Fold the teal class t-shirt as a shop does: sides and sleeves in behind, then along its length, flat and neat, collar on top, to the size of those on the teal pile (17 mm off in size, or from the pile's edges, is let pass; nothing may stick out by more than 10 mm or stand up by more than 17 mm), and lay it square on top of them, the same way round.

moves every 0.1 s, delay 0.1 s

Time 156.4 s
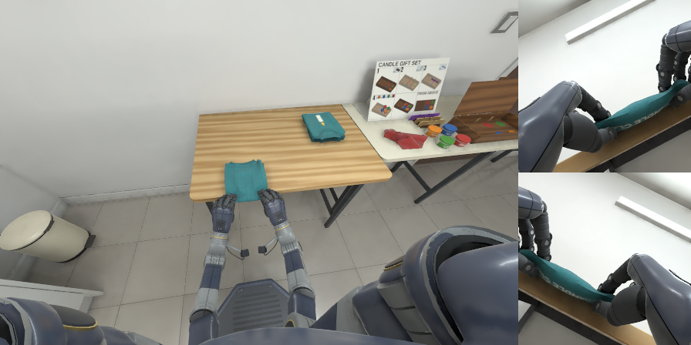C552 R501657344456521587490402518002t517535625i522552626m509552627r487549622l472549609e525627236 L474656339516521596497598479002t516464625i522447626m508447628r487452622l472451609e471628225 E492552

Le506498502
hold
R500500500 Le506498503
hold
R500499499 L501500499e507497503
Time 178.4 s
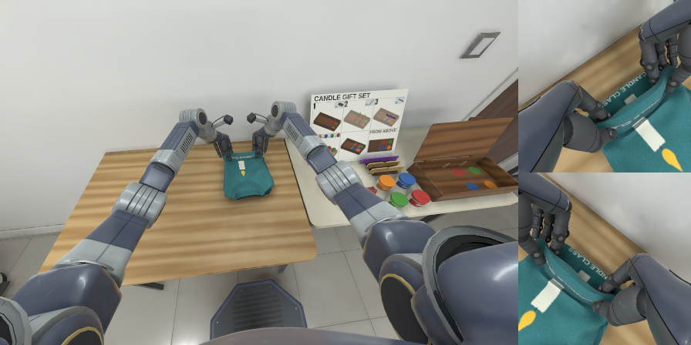C552 R496642386484589459460532586001t517535625i522551626m509552626r488547622l472549609e551595316 L468642382530589466491467406002t516465625i522448626m508448627r487453622l472451609e430595298 E492552

R500502501 L499502502
R500501500500501500500
R500500499
R500500499500500500500
R501500499
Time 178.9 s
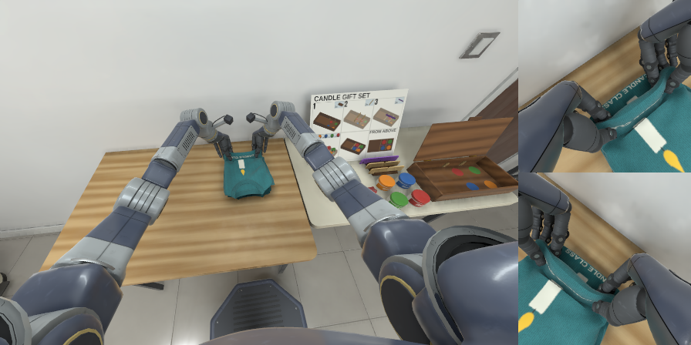C552 R495643388483589458460533586001t517535625i522551626m509552626r488547622l472549609e549593317 L468643383530589466491467406002t516465625i522448626m508448627r487453622l472451609e432593300 E492552

hold
hold
L500500500
R500500500501500500500 L500500501500501501500
R500500502502499501500 L500499502501501501500
R501500503502499501500 L500499502502500500500
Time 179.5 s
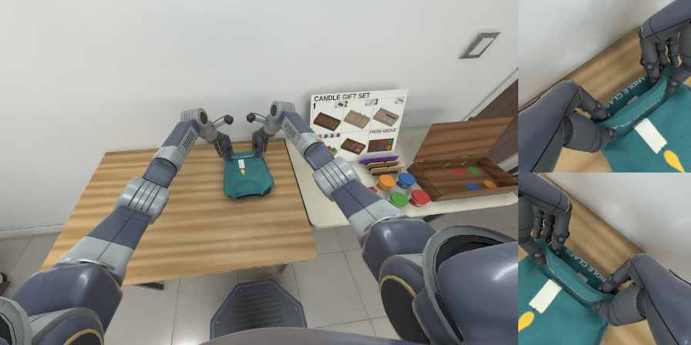C552 R495643388483589459460532586001t517535625i522551626m509552626r488547622l472549609e549593317 L468643384530589466491467406002t516465625i522448626m508448627r487453622l472451609e432592300 E492552

R501500503502500501500 L500500502502500500500
R500501502502500500500 L499501503502500500500
R500501502503500500500 L500500503503500500500
R500500503503500501500 L500500502
R500501502 L500500502502500500500
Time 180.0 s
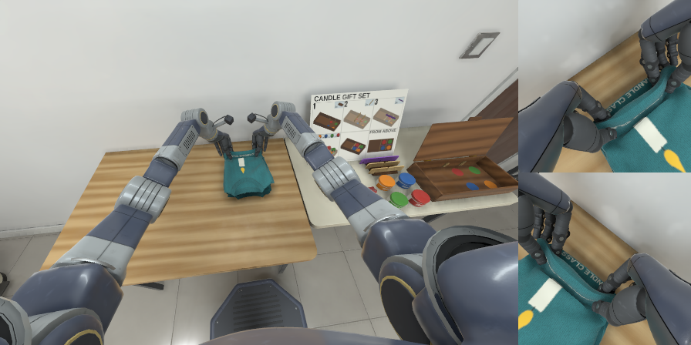C552 R495643391483591462459529587002t517535625i522551626m509552626r488547622l472549609e549593317 L468643386529590469491470405002t516465625i522448626m508448628r487453622l472451609e433593300 E492552

R500501501501500501500 L500500502
R500500501 L500500500501500500500
R500500500501500500500 L500500499
R500500499
hold
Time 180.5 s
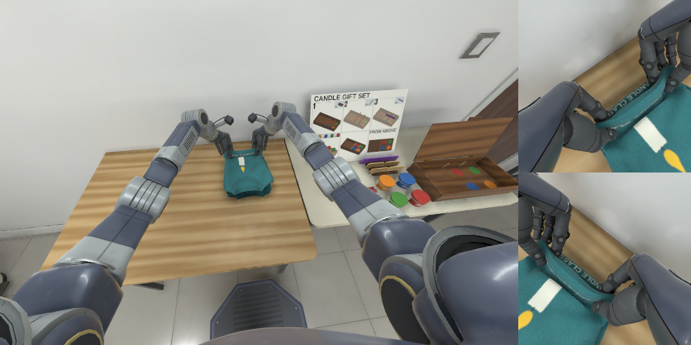C552 R495643392481591463459527587002t517535625i522551626m509552627r488547622l472549609e549593317 L468643387529591471491472404002t516465625i522448626m508448628r487453622l472451609e433593300 E492552

L500500499
Rt503540479i497477489r500501500 Lt504459478i497524488r500500499
R500500500502500500500t501527488i498489495m496494495r499507501l498506501 L500499500503501500500t502472487i498512494m497507494r500493500l499494501
R500499500505499500500t499504497i499507499m496509498r499517502l498516501 L500498501505502501500t500496497i499494499m496492498r500484501l498485501
R500498500506498500500t498488499i500517500m496518499r500519501l500523500 L500498501505502502500t499513499i500483499m497483498r499475501l500479500
R500498501506498500500t498484500i500518499m498517499r501513499l502517499 L501497500506502501500t499517500i500482499m498484498r501483500
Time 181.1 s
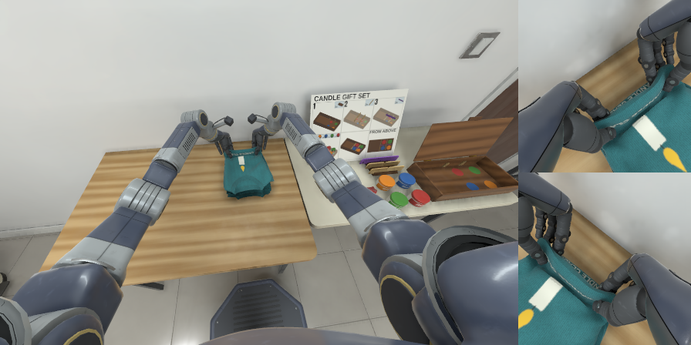C552 R495643392482593467458523588004t516537624i521555627m506556626r487555623l470556610e550594316 L467643388528592474490476404004t516463624i520444626m506444627r487445622l471444610e432594299 E492552

R500497501505499501500t498483501i500516498m499512500r501508498e506503499 L500497500506502501500t499518501i500485499m499487499r501491499
R500497500505499501500t500492500i500506499m500504500r500506499l501504499 L499497500506502502500t499507501i500495500m500495500l501495499
R500497500506498500500t500499500i501500500 L500497500506501501500t500501500i500501500m500499500
R499497500506498500500i500498500 L501497501505501501500t500498500
R500498500505499500500t500504500i500501500r500497500l500497500 L500498501505502501500m500501500
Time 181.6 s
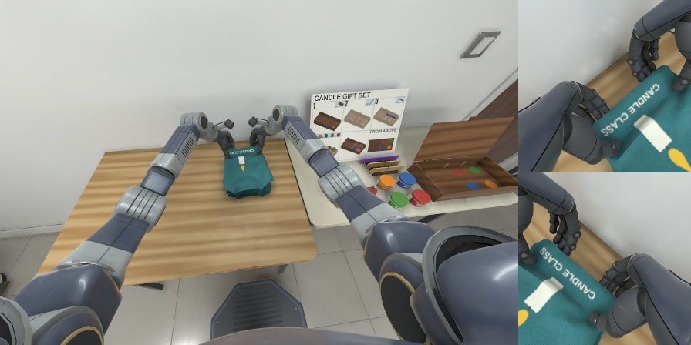C552 R495642394482595476455514588038t515520624i521574625m504572625r487572621l472574609e554597314 L467642389525595483487486402038t515480625i521427625m504427625r488428622l472427609e429598296 E492552

R500498501505499500500t501509499i500499500m500498500 L500498501506502501500e496501498
R500498501505498501500t501513498i500496500m500497500 L500498500506502502500
R499497500506498501500t501512497i500494499m500497499l500498500 L500497500505502502500
R499498500506499500500t500506499m500497499r500498500l500497500 L500498501505502501500
R500498501506499500500t500500501i500499500m500498500r500497500l500497500 L500498501506502501500
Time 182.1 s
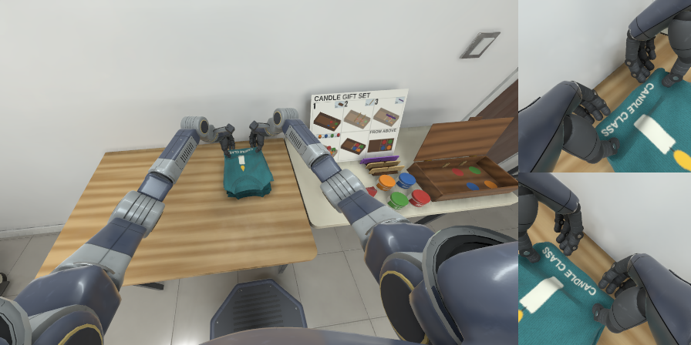C552 R495641395482597484453505588024t516531623i521570625m504570625r487569621l472571609e556600312 L467642390522597492484495401036t515479624i521428625m504428625r488428622l472426609e427600294 E492552

R500497503508499502500t499496502i500501501r500497500 L499497503508502501500
R500497504510499503500t499488502i500504501m500504501r500505500l500506500 L499496504510502501500
R500497506510499503500 L499496505510502500500
R500498507509499503500 L498497507509501499500
R499498509506500502500t500497500 L498499509507501499500
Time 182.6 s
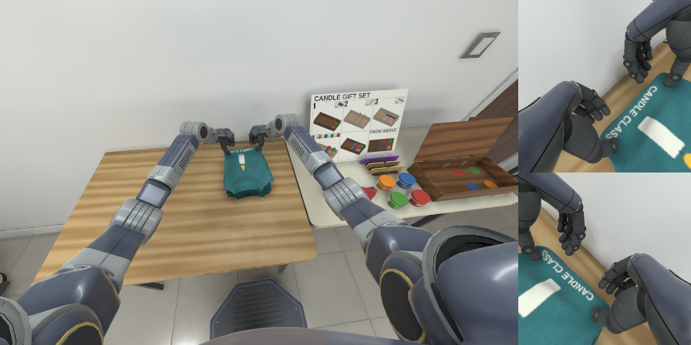C552 R494640398479598501451489586031t515525624i521571625m504571625r487571621l472573609e558605309 L467640394520598507480511403036t515479624i521428625m504428625r488428622l472426609e426604291 E492552

R499500511504500502500t500498500 L498500511505501500500
R499500511503500502500 L499499512504501499500
R499499509502500501500 L498498510503501499500
R499495505t499500500 L499497505
R501492501 L500494501500501500500
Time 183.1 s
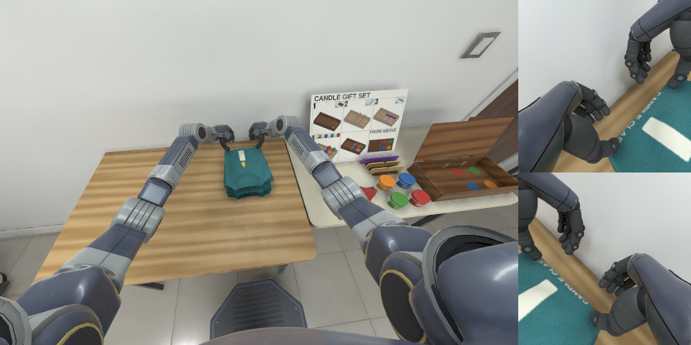C552 R494640404475597508451481585035t515521624i521572625m504572625r487572621l472575609e556604310 L466640400522596515479520404036t515479624i521428625m504428625r488428622l472426609e427602292 E492552

R502488499499499499500 L499488500499501500500
R503484499498498499500 L498485499498501501500
R502485499498499499500t500501500 L498486498498501501500
R502488497 L498487497498501500500
R502489495499499499500 L498488495498501500500
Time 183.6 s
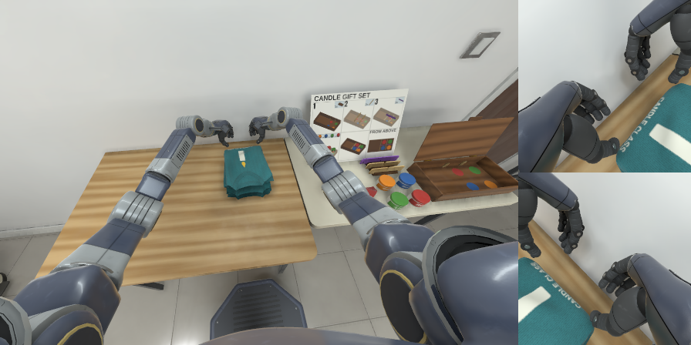C552 R495634405476597506450483585035t515521624i521572625m504572625r487572621l472575609e556600312 L465634401521597513476518405036t515479624i521428625m504428625r488428622l472426609e427599294 E492552

R503490494 L499489494
R503490493499499500500 L500490492499501501500
R504492491 L499491491
R504492489499500499500 L499491490499501500500
R503492488 L500492488
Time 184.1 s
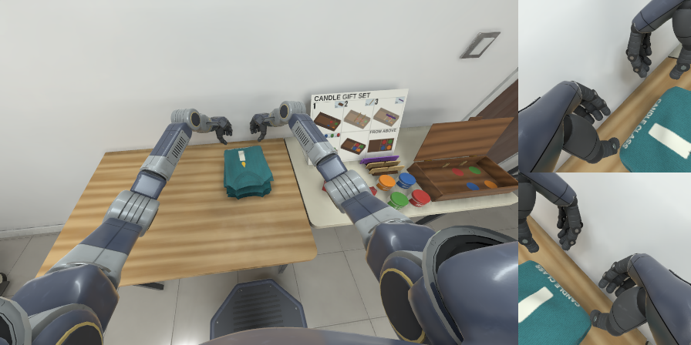C552 R496629403477597504448484584035t515522624i521572625m504572625r487572621l472575609e559600312 L464629398521597510475515404036t515479624i521428625m504428625r488428622l472426609e425599294 E492552

R503492488e508501498 L500493487
R503494488 L500494487500501500500
R503495487499499500500 L500494487e493502496
R503495487 L500495487
R503495488 L500496487499500500500
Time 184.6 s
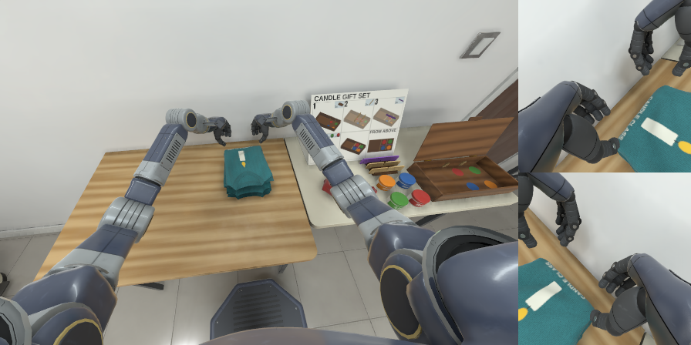C552 R498626396478598502448486584035t515522624i521572625m504572625r487572621l472575609e563603309 L464625391521597509473515405036t515479624i521428625m504428625r488428622l472426609e421601291 E492552

R503497489 L500497488
R502498493 L500497493
hold
hold
hold
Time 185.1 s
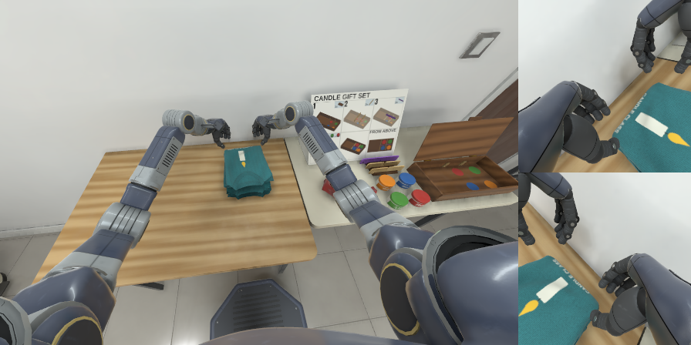C552 R499624392478598502448486584035t515522624i521572625m504572625r487572621l472575609e565605308 L464624387521597509473514405036t515479624i521428625m504428625r488428622l472426609e420603289 E492552

R501500494501499500500 L500500494501501500500
R503500489502499501500 L500501489502502500500
R505501486502498501500 L500501486502502500500
R505501486502498501500 L500501485502502499500
R505502484502498501500 L499502483503502499500
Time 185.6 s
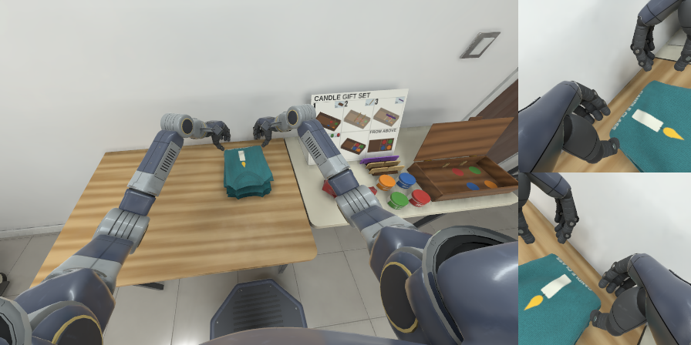C552 R501625389477597504446484583035t515522624i521572625m504572625r487572621l472575609e566608304 L464625384521597510471516406036t515479624i521428625m504428625r488428622l472426609e419606286 E492552

R505502483503497501500 L499503482503502500500
R506502481503497501500 L499503480503503500500
R507503480503497501500 L500502479503503499500
R508503479503497501500 L500502478503503499500
R508503478503497502500 L499504477503503500500
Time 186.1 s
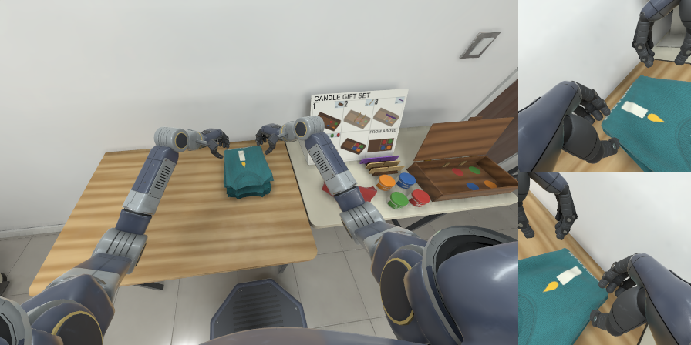C552 R504626380475596508443479579035t515522624i521572625m504572625r487572621l472575609e570615295 L464626374523596515467522408036t515479624i521428625m504428625r488428622l472426609e417614276 E492552

R508503477503497502500 L499504476503503500500e498513478
R508503477503497501500 L499504476504504499500
R507503477503497501500 L499504475504504499500
R507504477504496502500e501511475 L499503475503503499500
R508504477504496502500 L499503476503503500500
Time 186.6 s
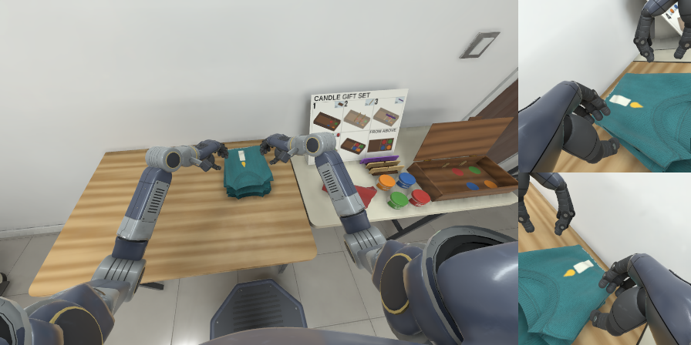C552 R508628368471595512439472574035t515522624i521572625m504572625r487572621l472575609e571623282 L463628362525595520462529412036t515479624i521428625m504428625r488428622l472426609e418622263 E492552

R509503477503497502500 L499504476504503500500
R508503477503497501500 L499504476504503499500
R507503478503497501500 L499503477503504499500
R507503479503497501500 L499503478503504500500
R507503481503497501500 L499503479503503500500
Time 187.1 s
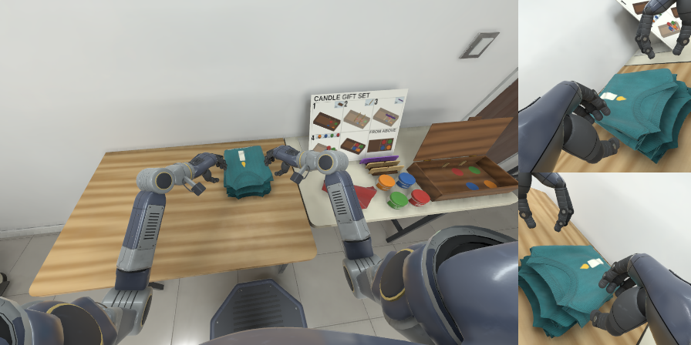C552 R512630357468593517436465569035t515522624i521572625m504572625r487572621l472575609e567630267 L463630350527593525458535416036t515479624i521428625m504428625r488428622l472426609e425629248 E492552

R506502482503497501500 L500503480503502500500
R506502482503497501500 L500503482502502499500
R506502484502498501500 L499502483502502499500
R505502486502498501500 L499502485502502500500
R504502487502498501500 L499502486502502500500
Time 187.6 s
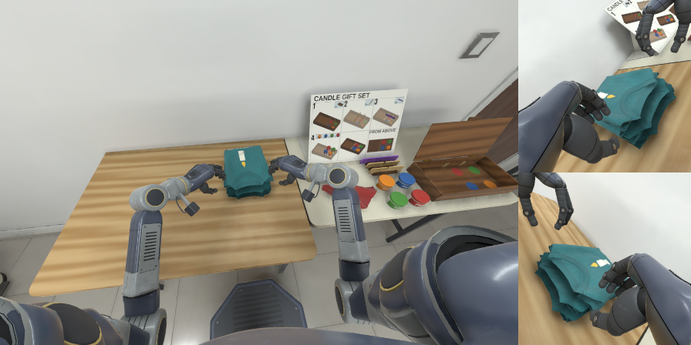C552 R516632347464591521433460563035t515522624i521572625m504572625r487572621l472575609e559633255 L463632339529591530454540421036t515479624i521428625m504428625r488428622l472426609e436633237 E492552

R504502489501498501500 L499502488502502500500
R503501493 L500501493
R501500497500500500500
hold
hold
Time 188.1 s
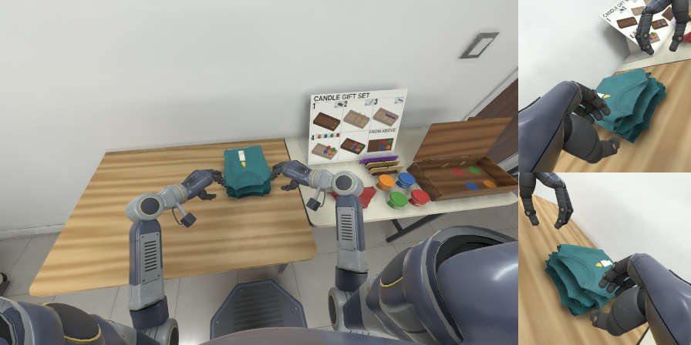C552 R518633342463590522432458560035t515522624i521572625m504572625r487572621l472575609e555633250 L462633335530590531452543423036t515479624i521428625m504428625r488428622l472426609e443633233 E492552

R497499503501500500500t500495500i500504500m500504500r500505500l500504500 L503499502t500504500i500496500m500496500r500495500l500495500
R493498506502501500500t500492500i500508500m500508500r500508500l501506500 L506498506502499500500t500507500i500493500m500493500r500492500l500492500
R490498509502502500500l501506500 L508498510503498500500l500494500
R489499511502503501500l500504500 L509499512502497500500m500496500l500497500
R488499513503503501500i500501500m500501500 L510499514503497500500
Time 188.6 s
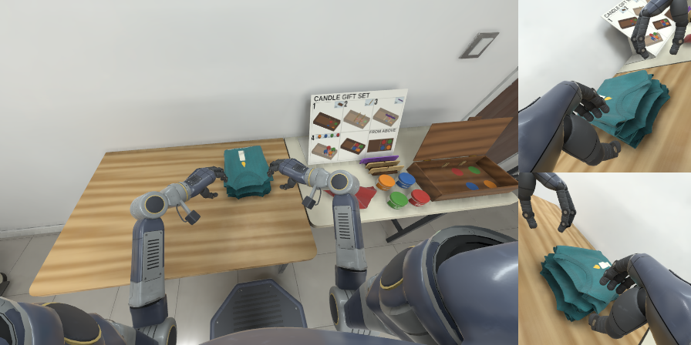C552 R516632345463590524433457560046t515516624i521577625m504578625r487578622l473579609e556633251 L464633337529590533452544424045t515483624i521423625m504423625r488422622l472420609e441633234 E492552

R487499515503503501500 L512499516504497500500
R486499515504503501500 L512499517504497500500
R486499515504503501500 L512499517504497500500
R486500515504503501500 L512499516504497500500
R487501514504503501500 L512501515503497500500e489498510
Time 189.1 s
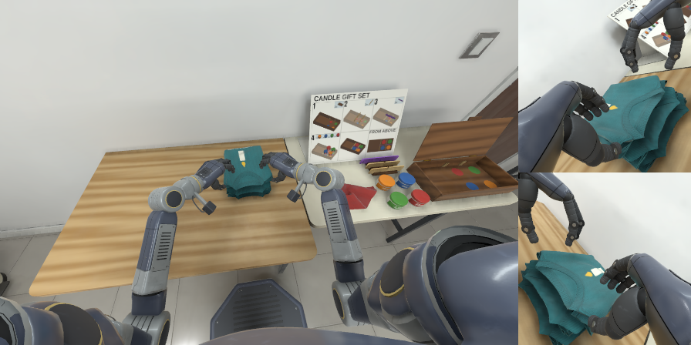C552 R507632354463588531438452561050t515514624i521579625m504580625r487580621l472582609e559633256 L471632347527587540457548424050t515485624i521421625m504420625r488420622l472418609e436633238 E492552

R488503512503503500500 L510503513503497500500e491498509
R490505511503503500500 L508505512503497500500
R492505509 L507505509503498500500
R494504506502502501500 L506504507502498500500
R497502503
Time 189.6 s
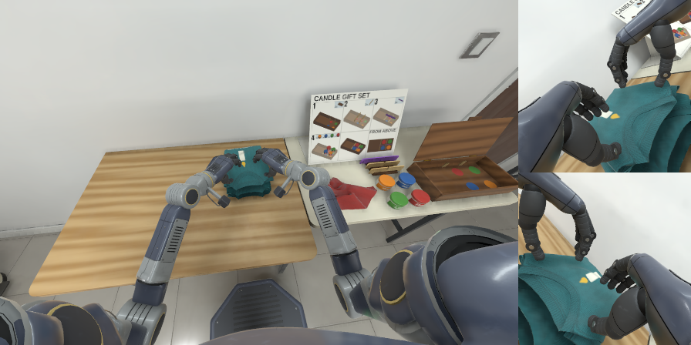C552 R502634361464586537441448562050t515514624i521579625m504580625r487580621l472582609e561632260 L476634355525586546460552424050t515485624i521421625m504420625r488420622l472418609e433632243 E492552

R499501500 L501500500501500500500
hold
hold
R500503499 L500503499
R500507499 L500507499
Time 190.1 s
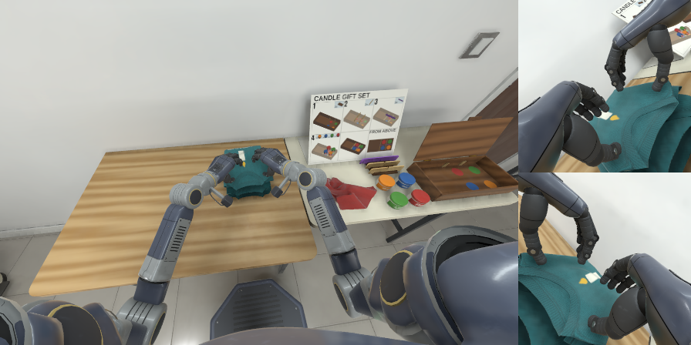C552 R500635363464585539442447562050t515514624i521579625m504580625r487580621l472582609e561632260 L477635356524585547461553425050t515485624i521421625m504420625r488420622l472418609e433632243 E492552

R500509499 L500509499
R500508499 L500508499
L500504499
L500501499
hold
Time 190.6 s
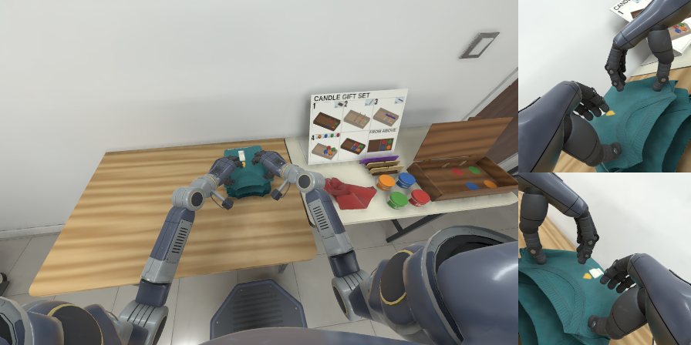C552 R500639363464585539442447562050t515514624i521579625m504580625r487580621l472582609e560632258 L477639356524585547461553425049t515485624i521421625m504420625r488420622l472418609e434632242 E492552

L500500499
R500500499
Lt500501500
L500500499
R500500499
R500501499 L500500499
R500502499
L500500499
R500501499t501500500
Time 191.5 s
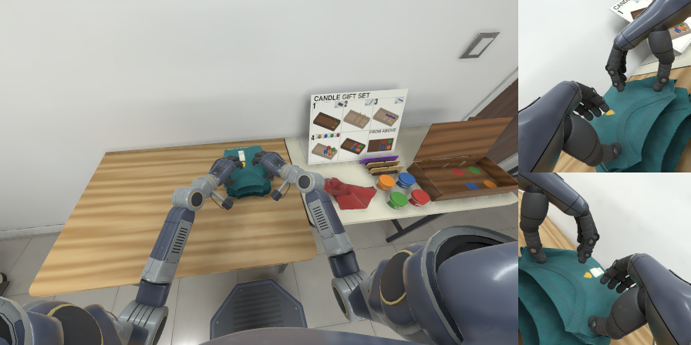C552 R500640363464585539442447562050t515514624i521579625m504580625r487580621l472582609e560632258 L477639356524585547461553425050t515485624i521421625m504420625r488420622l472418609e434632242 E492552

R500501499
R500501499 L500501499
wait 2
Rt501499501 Lt500502500
R500501500
Rt501498501
hold
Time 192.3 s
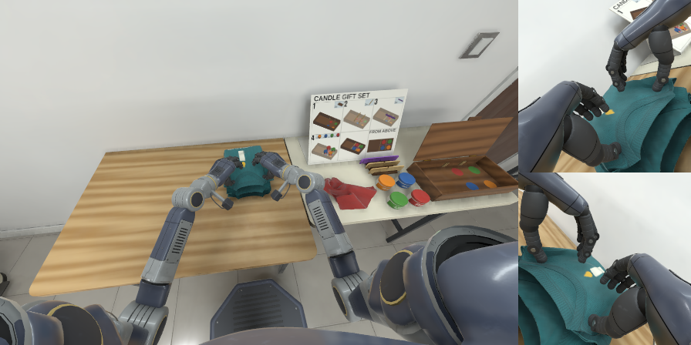C552 R500640363464585539442447562049t515515624i521579625m504580625r487580621l472582609e560632258 L477639356524585547461553425049t515485624i521421625m504420625r488420622l472418609e434632242 E492552

hold
R499501499t500497500
R499502499
L500501500
Rt500496500 L500502500t500503500
R499503500
hold
Rt500496500 L500502499
Rt500495500 Lt500503501
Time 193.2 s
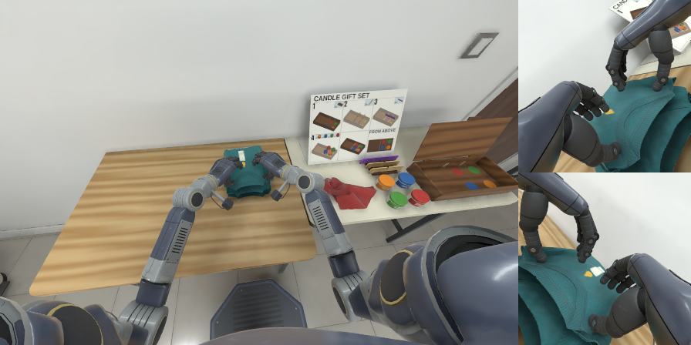C552 R500640363464585539442447562049t515516625i521579625m504580625r487580621l472582609e560632259 L476640357524585547461553425049t515485624i521421625m504420625r488420622l472418609e434632242 E492552

hold
L500502500t500504501
Lt500505500
hold
Rt501495500
Rt501494500 Lt500506500
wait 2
R499503498 L501502499
R499503496 L501502498
R498503495 L501502497t501506500
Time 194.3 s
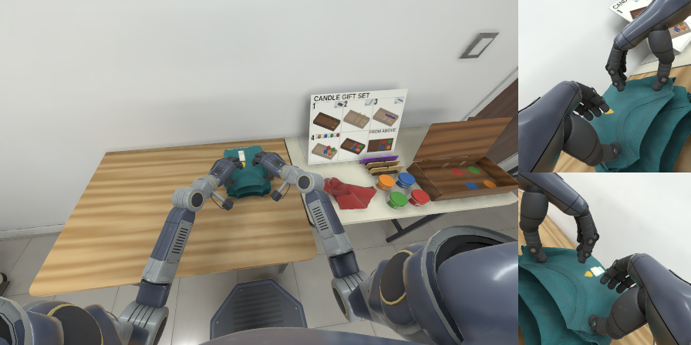C552 R500640363464585539442447562049t515515624i521579625m504580625r487580621l472582609e560632258 L476640357524585547461553425049t515485624i521421625m504420625r488420622l472418609e434632242 E492552

R498502494t501493500 L501502496
R498502494t502492501 L501502495t501507501
R498502494t503492501 L501501495t501508501
R498502495
Lt502509500
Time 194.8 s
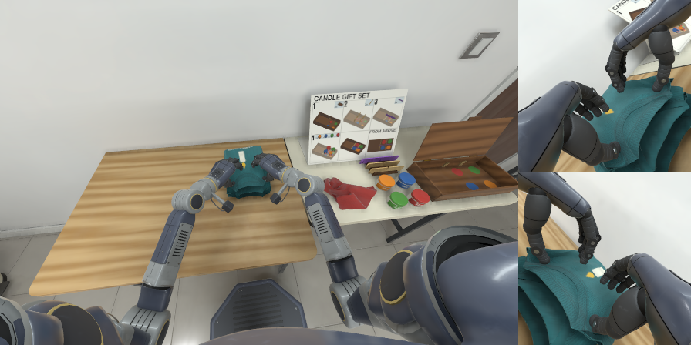C552 R500640360464585539442447562049t513516624i521579625m504580625r487580621l472582609e558633256 L477640355524585547461553425048t514484625i521421625m504420625r488420622l472418609e436632240 E492552

Rt504491500
hold
Rt505491500 Lt502509500
R499501499
R499500500t505491501 L500500500
R498500501 L500500502
R498501502 L500501503
R498502503t503494500 L499501504
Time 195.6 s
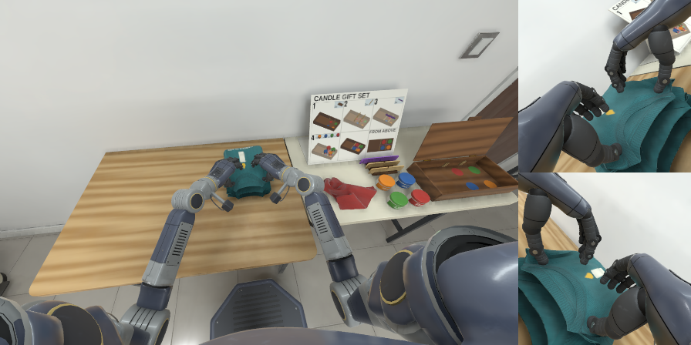C552 R500640361464585539442447562052t516512625i521579625m504580625r487580621l472582609e559633256 L477639355524585547461553425051t516487624i521421625m504420625r488420622l472418609e435632241 E492552

R499502504t502496500 L499502505
R499502505 L499502507t500504500
R498503507t500499500 L499502508t498502500
R498503508t499501500 L498503509t497500501
R499503508t498502500 L498503509t497498501
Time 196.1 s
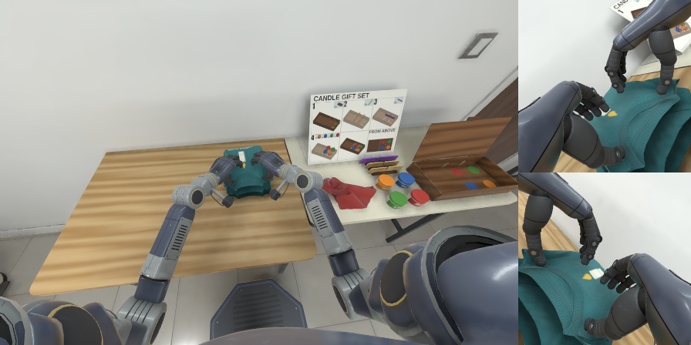C552 R499640364464585539442447562056t518509625i521579625m504580625r487580621l472582609e560632261 L476639359524585547461553424056t518491624i521421625m504420625r488420622l472418609e432631245 E492552

R500503508t497503500 L499503509t496498500
R500502508t496503500 L499503508t495498500
R500502507t496502500 L499502507t496498500
R500501506t496501500 L499502505t496498500
Rt496501500 L499502503
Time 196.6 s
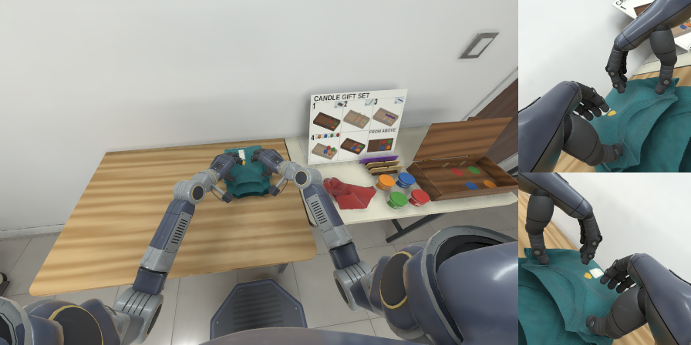C552 R499640367464585538442447562051t517514625i521579625m504580625r487580621l472582609e562631264 L476639362524585547461553424051t516487625i521421625m504420625r488420622l472418609e429630249 E492552

Rt496500500
hold
hold
R500502499 L500501499t498501499
R500503498 L501502498
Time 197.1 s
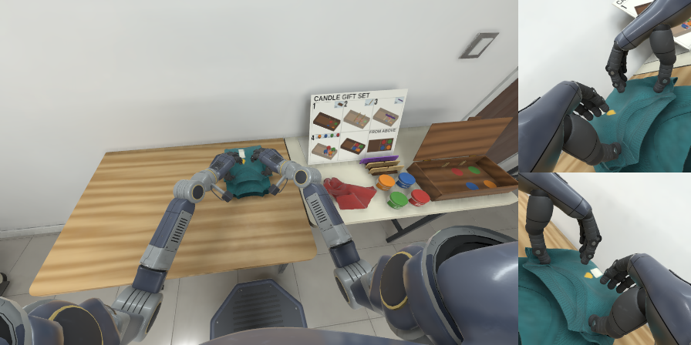C552 R499640368464585539442447562049t514515625i521579625m504580625r487580621l472582609e563631265 L476640363524585547461553424049t515485625i521421625m504420625r488420622l472418609e429630249 E492552

R501502497 L501502496
R501502496t499497500 L501501495
R500502494 L501501494t500503500
R500501493t500494500 L501500493t501504501
R500500491t501493500 L501500492t501505501
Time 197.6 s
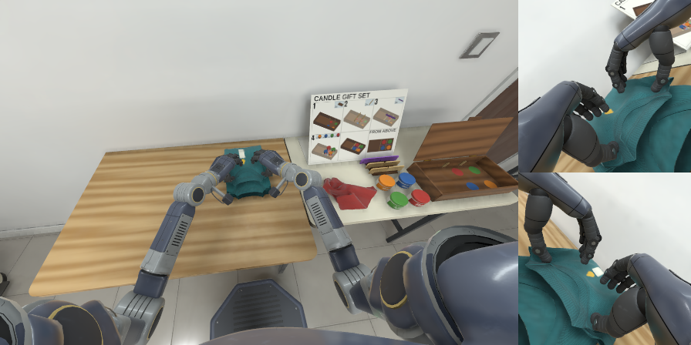C552 R499641365464585539442447562045t513519624i521579625m504580625r487580621l472582609e562632262 L476640360524585547461553425047t513483623i521421625m504420625r488420622l472418609e431631246 E492552

R501500491t502492500 L501500491t502505501
R501501490t502492501 L501500491t502506501
R500501490t503492501 L501500491
R500501490t503491501 L501500492t502505500
R500501490 L501500492
